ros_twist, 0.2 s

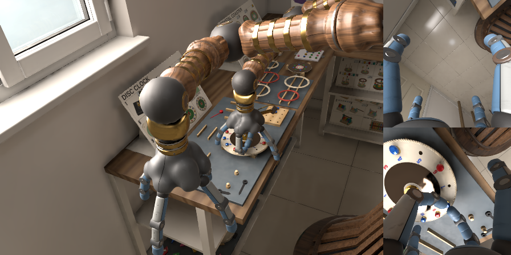R 502 53 50, 0 0 -100, 1 100 0, 6, tips 0 -13 163, 116 0 177, 0 13 163, -115 0 177. L 446 550 291, 0 0 -100, 0 -100 0, 195, tips 0 110 179, 110 0 179, 0 -110 179, -110 0 179. Camera 141 940 867, 45 -67 -59, -87 -48 -11

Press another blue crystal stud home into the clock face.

right_twist: {linear: {x: 0.000, y: 0.000, z: 0.000}, angular: {x: 0.00, y: 0.00, z: 0.00}}
right_gripper: {position: 0.000}
right_thumb: {thumb_x: 0.000, thumb_y: 0.000, thumb_z: 0.000}
right_index: {index_x: 0.000, index_y: 0.000, index_z: 0.000}
right_middle: {middle_x: 0.000, middle_y: 0.000, middle_z: 0.000}
right_ring: {ring_x: 0.000, ring_y: 0.000, ring_z: 0.000}
left_twist: {linear: {x: 0.000, y: 0.000, z: 0.000}, angular: {x: 0.00, y: 0.00, z: 0.00}}
left_gripper: {position: 0.195}
left_thumb: {thumb_x: 0.000, thumb_y: 0.000, thumb_z: 0.000}
left_index: {index_x: 0.000, index_y: 0.000, index_z: 0.000}
left_middle: {middle_x: 0.000, middle_y: 0.000, middle_z: 0.000}
left_ring: {ring_x: 0.000, ring_y: 0.000, ring_z: 0.000}
